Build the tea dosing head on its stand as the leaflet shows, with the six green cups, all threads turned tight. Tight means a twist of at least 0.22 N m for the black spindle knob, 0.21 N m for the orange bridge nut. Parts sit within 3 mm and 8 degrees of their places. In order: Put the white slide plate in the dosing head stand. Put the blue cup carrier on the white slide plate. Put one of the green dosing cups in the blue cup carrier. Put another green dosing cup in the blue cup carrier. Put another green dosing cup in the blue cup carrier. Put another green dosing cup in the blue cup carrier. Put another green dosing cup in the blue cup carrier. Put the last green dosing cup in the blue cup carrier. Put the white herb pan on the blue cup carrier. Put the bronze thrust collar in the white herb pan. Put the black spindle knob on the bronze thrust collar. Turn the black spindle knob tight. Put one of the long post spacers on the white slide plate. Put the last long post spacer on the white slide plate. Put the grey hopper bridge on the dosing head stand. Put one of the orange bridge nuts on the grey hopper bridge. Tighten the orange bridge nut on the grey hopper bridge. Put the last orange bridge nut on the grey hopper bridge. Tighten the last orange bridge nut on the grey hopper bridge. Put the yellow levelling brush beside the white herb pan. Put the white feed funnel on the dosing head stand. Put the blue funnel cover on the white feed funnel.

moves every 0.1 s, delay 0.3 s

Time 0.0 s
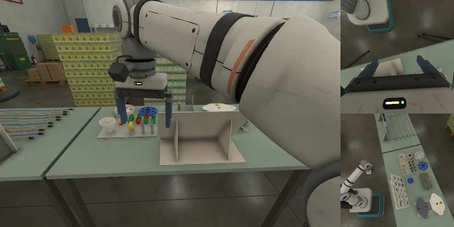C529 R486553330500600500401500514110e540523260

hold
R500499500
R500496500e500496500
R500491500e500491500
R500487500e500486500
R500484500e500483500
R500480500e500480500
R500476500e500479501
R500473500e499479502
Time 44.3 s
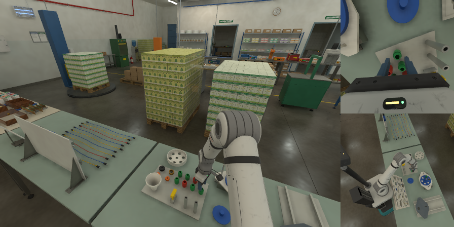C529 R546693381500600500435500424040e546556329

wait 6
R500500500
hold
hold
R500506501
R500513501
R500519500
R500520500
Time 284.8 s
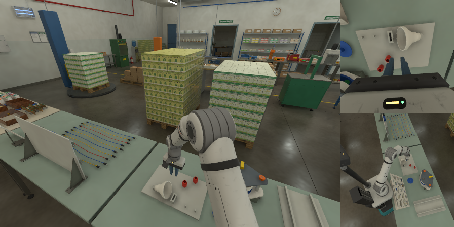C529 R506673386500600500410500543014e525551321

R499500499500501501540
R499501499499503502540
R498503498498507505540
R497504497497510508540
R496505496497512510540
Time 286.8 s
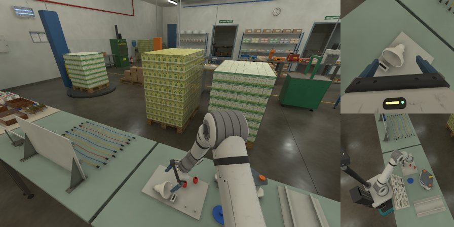C529 R499681381441581505477478595106e538556329

R496504498496514512500
R497504498496515512500
R498504499496515511500
R497503500496514511500
R497502500497514511500
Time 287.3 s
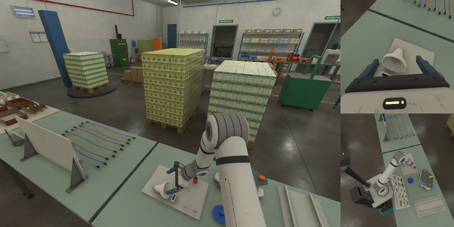C529 R496684380428567517508484598106e541560332

R498501500497514511500
R499503500496513511500
R498505499497512510500
R498509498498508506500
R498513497
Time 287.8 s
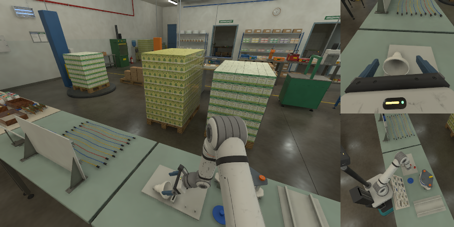C529 R495685380422554532536496593106e542565336

R498510498
hold
R500500500
hold
hold
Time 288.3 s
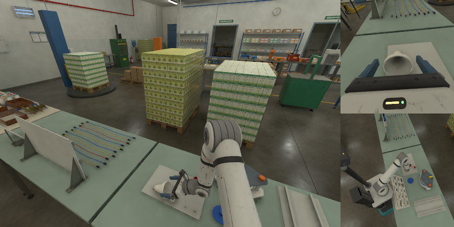C529 R494690379422550537542500591106e541570339

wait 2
R500504499
R500510500
R500514500
R500516500
R500513500
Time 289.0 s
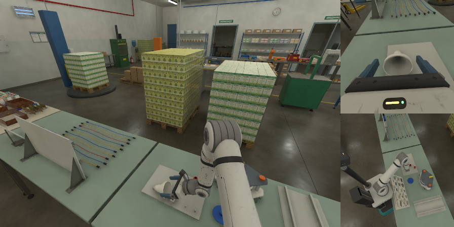C529 R495690380422550537542500591106e541570340

R500509500
hold
R500501499
hold
R500500500500500500460
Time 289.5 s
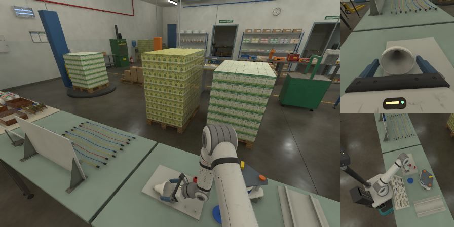C529 R495697380422550536542500591106e541577343

R500500500500500500460
R500500500500500500460
R500500500500500500460
R500500500500500500460
R500500500500500500490
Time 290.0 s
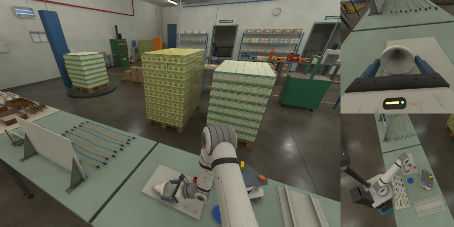C529 R495698380422550537542500591092e541577343

R500500500500500500490
R500500500500500500490
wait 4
R500493500
R501485500
R506475499
R513470500500500499500
R522474500497500494500
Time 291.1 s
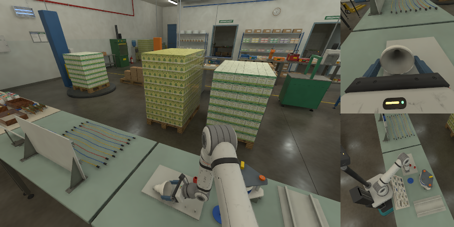C529 R495697380422550536542500591091e541576343

R530481500495500489500
R540482500493500486500
R548479500493500485500
R551477500493500485500
R551478500492500485500
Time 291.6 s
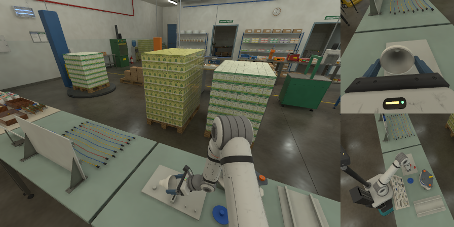C529 R504684380426558535542499591091e546561333

R552478501492500484500
R552477501493500484500
R552477500493500484500
R552477499492500484500
R553477500492500484500
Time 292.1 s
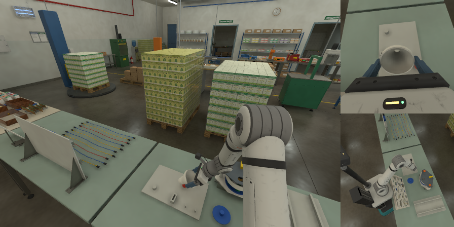C529 R530673380446580525542500591091e555546318

R553476500493500484500
R553476500492500484500
R552476500492500484500
R551478499492500484500
R548479499492500483500
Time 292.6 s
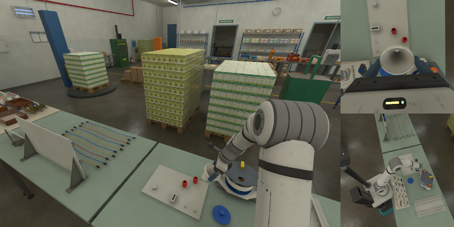C529 R562659380475596512542499591091e559539307

R540483499492500483500
R532489499492500484500
R533496500494500488500
R536502500497500494500
R527509500
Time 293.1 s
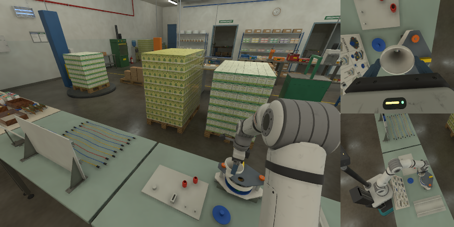C529 R585649380501600500542499591091e561539306

R512512500
R502509500
hold
hold
hold
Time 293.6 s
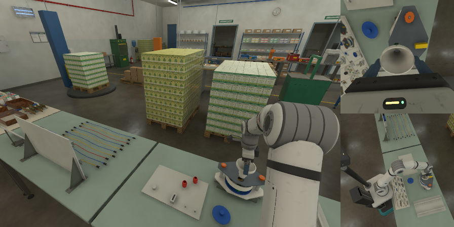C529 R599651380512599495542500591091e565542310

hold
hold
hold
R500505500
R500511500
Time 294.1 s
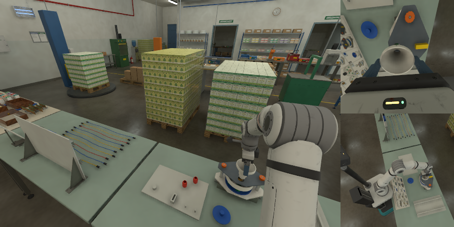C529 R599651380512599495542500591091e565542310

R500513500
R500511499
R500511499
R500513500
R500512500
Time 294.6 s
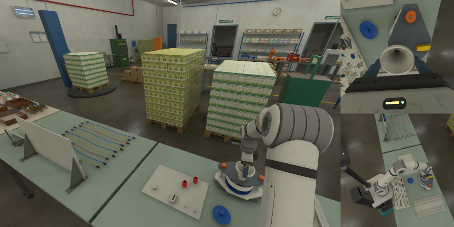C529 R599656380512599495542500591091e566544312

R500508500
R500503499
R500501499
hold
hold
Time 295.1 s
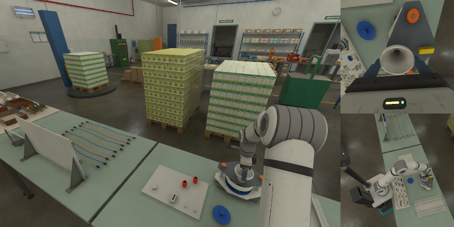C529 R599661380512599495542500591091e567546315

R500500500500500500510
R500500500500500500509
hold
hold
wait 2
R500493499
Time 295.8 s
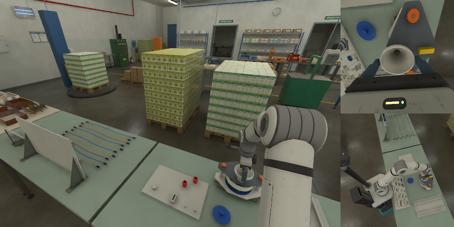C529 R599662380512599495542499591100e567546315

R498485498
R491477491
R484473484500499500460
R485480486500492501460
R490492491499485501460
R494500495499482501500
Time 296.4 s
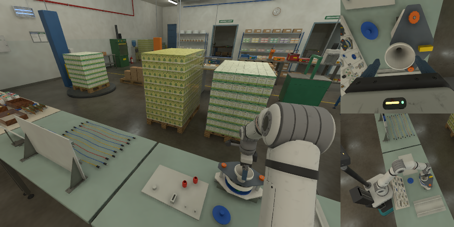C529 R595653376512599495542499591100e563541308

R494501495499482502500
R493500493499482502460
R492500493499481502460
R491501493499481502460
R491501493500482502465
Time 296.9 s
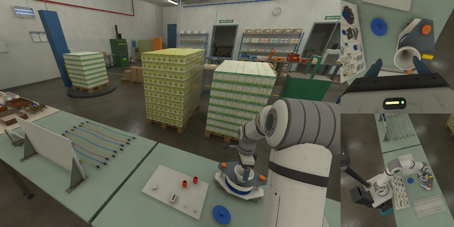C529 R591651372511599497511501599078e561537304

R491502491500482502500
R490503490499482501500
R488504490499481501500
R487505490499481502500
R488505489499482502500
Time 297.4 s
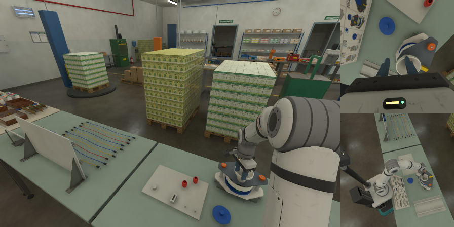C529 R586652368508600500476502597034e559535300

R489506490499482502500
R490507491499482502500
R491507491500482502500
R491508492500482502500
R492509492499481502500
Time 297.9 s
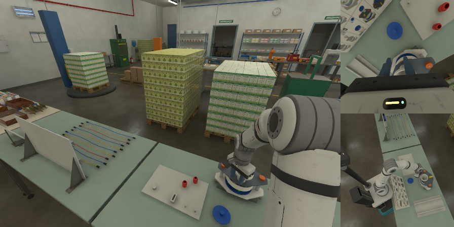C529 R580655362505600500444503583034e558533298

R492510493499481501500
R493510494499482501500
R493511494499481502500
R493514494500482502500
R491526491500489501500
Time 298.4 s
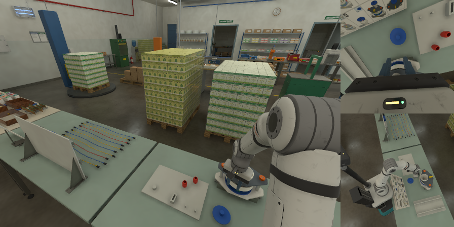C529 R576660359502600501421502561034e557533298

R488540488
R489549490
R492551493500500500500
R495549495
R497545497
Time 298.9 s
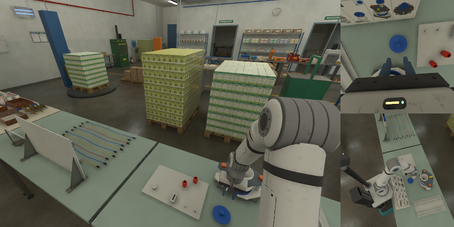C529 R570678354500600500410500543034e559539308

R499533499
R500520500
R500509499
hold
hold
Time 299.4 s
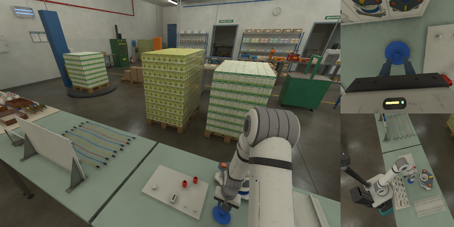C529 R569698352500600500410500543034e562552323

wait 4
R500504501
R500509501
R500513500
R500514500
R500512500
